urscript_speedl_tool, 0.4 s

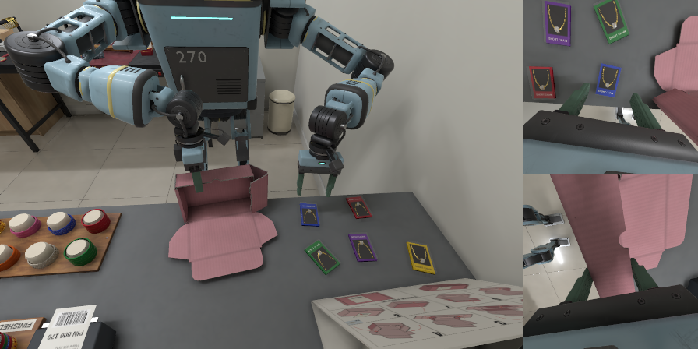R -162 482 470, 2 99 -11, 23 -12 -97, 64. L 169 509 462, -1 98 -21, -100 0 5, 73. Base. Camera 1374, 2 69 72, 100 -3 0

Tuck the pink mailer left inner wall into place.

speedl(in_tool([-0.004, -0.012, -0.002, -0.56, -0.03, 0.05]), a=5) # right
rq_move(115) # right
speedl(in_tool([0.000, 0.000, 0.000, 0.00, 0.00, 0.00]), a=5) # left
rq_move(85) # left
set_base([0.000, 0.000, 0.000])
